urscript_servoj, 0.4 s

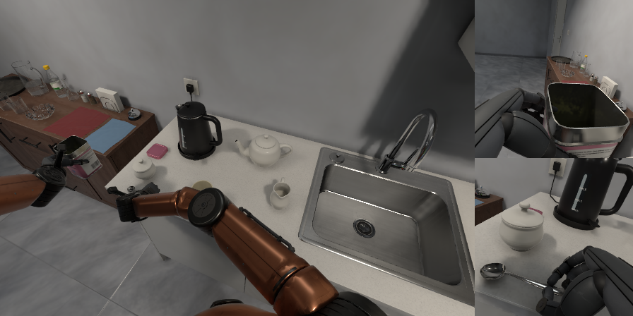R joints -6 104 46 46 46 -63 -33, 668 104 33, 45 33 -83, 58 -82 -1, 1, tips 15 27 90, 16 43 92, 6 37 57, -9 35 51. L joints 11 50 -1 85 12 -22 38, 720 265 242, 68 -47 -57, -57 -82 1, 68, tips 12 6 104, 18 -75 106, 3 -76 106, -10 -74 102. Torso joints 298. Camera 56 -29 778, 64 -26 -72, -37 -93 0
servoj([-0.1055, 1.8093, 0.8054, 0.7945, 0.7965, -1.0952, -0.5678]) # right
rq_move(253) # right
set_thumb([0.015, 0.027, 0.090]) # right
set_index([0.016, 0.043, 0.092]) # right
set_middle([0.006, 0.037, 0.057]) # right
set_ring([-0.009, 0.035, 0.051]) # right
servoj([0.1942, 0.8669, -0.0166, 1.4783, 0.2069, -0.3810, 0.6596]) # left
rq_move(38) # left
set_thumb([0.012, 0.006, 0.104]) # left
set_index([0.018, -0.075, 0.106]) # left
set_middle([0.003, -0.076, 0.106]) # left
set_ring([-0.010, -0.074, 0.102]) # left
set_torso([0.298])

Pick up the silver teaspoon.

servoj([0.0625, 1.5889, 0.7933, 1.2280, 0.7452, -1.1420, -0.4460]) # right
set_thumb([0.015, 0.030, 0.089]) # right
set_index([0.016, 0.040, 0.090]) # right
set_middle([0.005, 0.037, 0.058]) # right
set_ring([-0.008, 0.035, 0.051]) # right
servoj([0.1881, 0.8643, -0.0201, 1.4914, 0.2108, -0.4016, 0.6586]) # left
rq_move(86) # left
set_thumb([0.013, -0.032, 0.105]) # left
set_index([0.017, -0.047, 0.102]) # left
set_middle([0.003, -0.060, 0.104]) # left
set_ring([-0.009, -0.067, 0.102]) # left
